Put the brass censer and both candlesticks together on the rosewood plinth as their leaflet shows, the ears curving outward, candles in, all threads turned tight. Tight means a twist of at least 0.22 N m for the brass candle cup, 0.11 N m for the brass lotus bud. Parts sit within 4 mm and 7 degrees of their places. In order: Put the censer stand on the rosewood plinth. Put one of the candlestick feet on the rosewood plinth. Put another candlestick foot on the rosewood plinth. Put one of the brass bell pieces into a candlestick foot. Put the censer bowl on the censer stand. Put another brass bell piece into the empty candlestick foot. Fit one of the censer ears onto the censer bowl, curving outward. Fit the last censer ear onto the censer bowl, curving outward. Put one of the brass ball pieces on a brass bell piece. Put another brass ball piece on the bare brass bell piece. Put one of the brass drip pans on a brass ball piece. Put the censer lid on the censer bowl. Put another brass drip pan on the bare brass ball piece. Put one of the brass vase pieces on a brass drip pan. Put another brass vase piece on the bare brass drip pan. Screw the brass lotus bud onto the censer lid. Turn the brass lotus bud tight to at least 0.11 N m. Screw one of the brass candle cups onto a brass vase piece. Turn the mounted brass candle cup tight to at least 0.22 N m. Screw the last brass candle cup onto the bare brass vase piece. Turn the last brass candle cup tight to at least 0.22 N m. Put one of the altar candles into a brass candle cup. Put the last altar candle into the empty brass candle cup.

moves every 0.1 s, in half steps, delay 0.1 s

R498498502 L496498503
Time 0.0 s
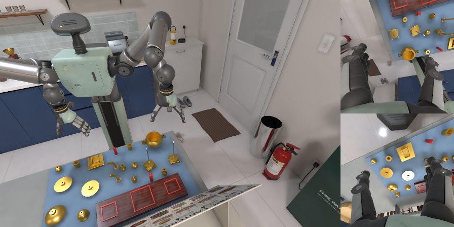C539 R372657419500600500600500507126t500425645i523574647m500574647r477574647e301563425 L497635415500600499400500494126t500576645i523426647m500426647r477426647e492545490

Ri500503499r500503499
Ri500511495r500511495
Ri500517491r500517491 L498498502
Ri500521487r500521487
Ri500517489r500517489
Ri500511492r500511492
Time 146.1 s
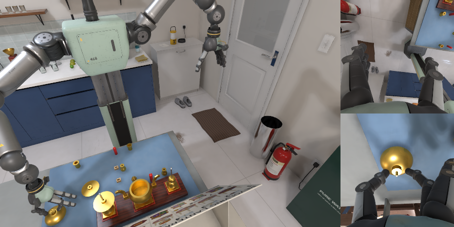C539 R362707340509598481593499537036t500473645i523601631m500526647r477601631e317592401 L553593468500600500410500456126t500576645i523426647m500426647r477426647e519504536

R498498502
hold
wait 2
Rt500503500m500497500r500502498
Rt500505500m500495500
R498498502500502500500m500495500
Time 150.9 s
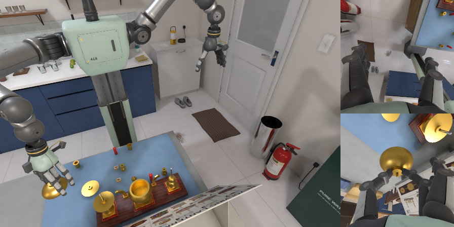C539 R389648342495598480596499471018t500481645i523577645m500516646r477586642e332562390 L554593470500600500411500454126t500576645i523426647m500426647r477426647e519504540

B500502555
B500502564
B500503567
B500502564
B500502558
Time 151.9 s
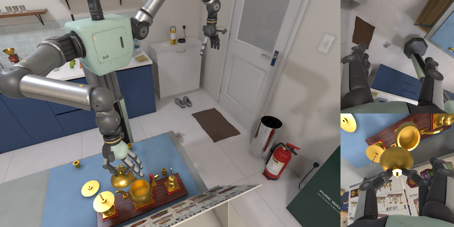C539 R451648352502598479600499505018t500481645i523577645m500516646r477586642e380562377 L562593529500600499432499427126t500576645i523426647m500426647r477426647e506504580

hold
hold
hold
R508512509500510500500e525500503
R519534512500520498500e542500506
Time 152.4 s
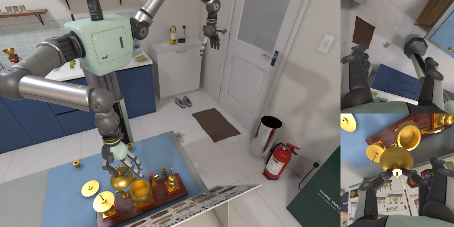C539 R451648351502598479600499505018t500481645i523577645m500516646r477586642e379562377 L562593528500600500432500427126t500576645i523426647m500426647r477426647e506504580

R530552516500528498500e557502509
R534560517500534498500e566518511
R537564519498536498500e570536514
R535566519498538498500e567546519
R528554517498532498500e555540519
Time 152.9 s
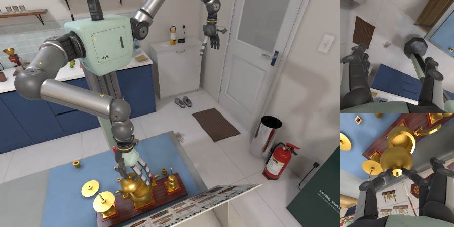C539 R460665355496598479597498475018t500481645i523577645m500517646r477586642e397568380 L562593528500600500432500427126t500576645i523426647m500426647r477426647e506504579

R521538514498524498500e543530518
R508520509500512498500e529514510
R501502504e511502504
hold
hold
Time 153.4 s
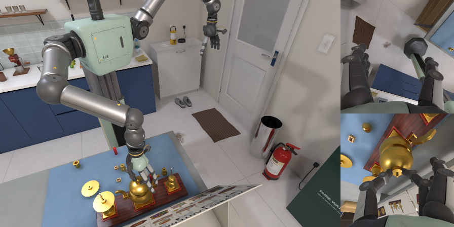C539 R464673358494598480592497461018t500481645i523577645m500517646r477586642e402572382 L562593528500600500432500427126t500576645i523426647m500426647r477426647e506504580

hold
hold
R496496501
R496496499
hold
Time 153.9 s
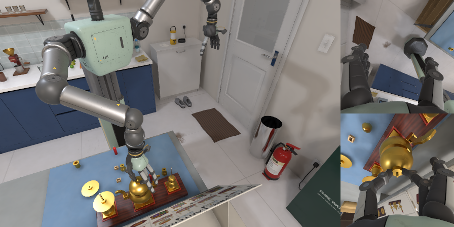C539 R464673357494598480592497461018t500481645i523577645m500517646r477586642e402572382 L562593528500600500432500427126t500576645i523426647m500426647r477426647e506504580

hold
hold
R496504503
R496514501502500500500
R496516501
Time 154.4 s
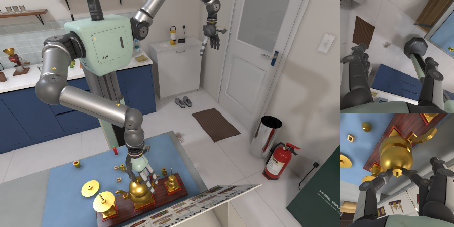C539 R464674357494598480592497461018t500481645i523577645m500516646r477586642e402573383 L562593528500600500432500427126t500576645i523426647m500426647r477426647e506504580

R498512500
R498510502
R496510503
R496506503
hold
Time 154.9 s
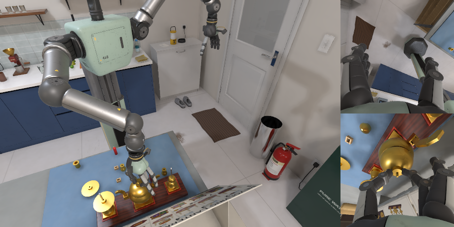C539 R464678357494598481592497461018t500481645i523577645m500516646r477586642e403575383 L562593528500600500432500427126t500576645i523426647m500426647r477426647e506504580

hold
R498498500t500516494m500476489
Rt500505498m500491497r500501500
Rt500499500m500500501
Rm500501500
Rt500499500
R496496503500498500500m500500499r500498501
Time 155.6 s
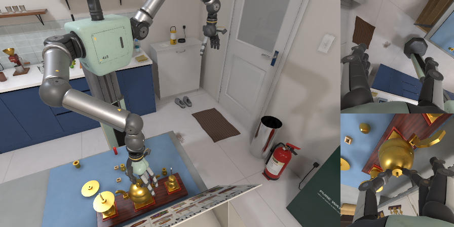C539 R464678357495598480592497461022t500479645i523577645m500519647r477587641e403575383 L562593528500600499432500427126t500576645i523426647m500426647r477426647e506504580

R497482505t500497500i500502499m500503500r500499501
R499466506t500493500i500509495m500507500r500506496
R500456508t500494500i500514493r500511492
R494454511t500496500i500518489m500504500r500507495
R475456516498498500500i500513492r500511491e478468490
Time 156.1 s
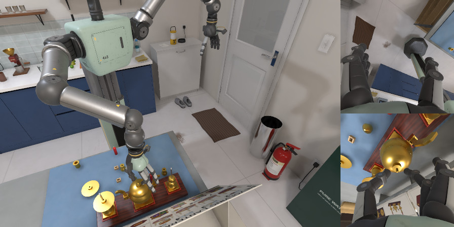C539 R464671359495598480592497462033t500474645i523588640m500525647r477591639e400571382 L562593528500600500432500427126t500576645i523426647m500426647r477426647e506504580

R449466521496496501500i500510493r500510492e460460486 Le505500493
R425490522496494503500i500507495e441474484
R408518519495492503500i500505496r500507494e436498485
R400532519495490505500
R402532518495490503500
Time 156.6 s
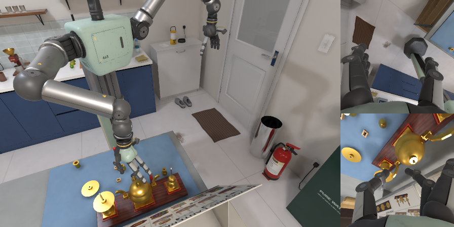C539 R447669364494597475594497467035t500473645i523602630m500525647r477601631e384566377 L562593528500600499432500427126t500576645i523426647m500426647r477426647e506504580

R404530518495490503500
R402530518495490503500
R402530520495492503500
R402532520495492503500
R406530518495490503500
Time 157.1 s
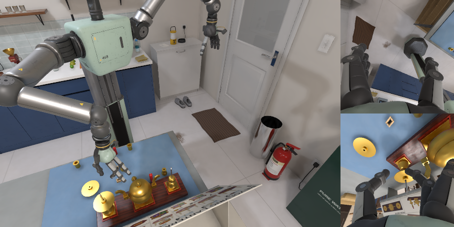C539 R421677368494595470597498476035t500473645i523603629m500525647r477602630e362570377 L562593528500600500432500427126t500576645i523426647m500426647r477426647e506504579

R404532518495490503500
R406536520492492502500
R414544518494492501500
R433562514496494501500
R453578510496496501500
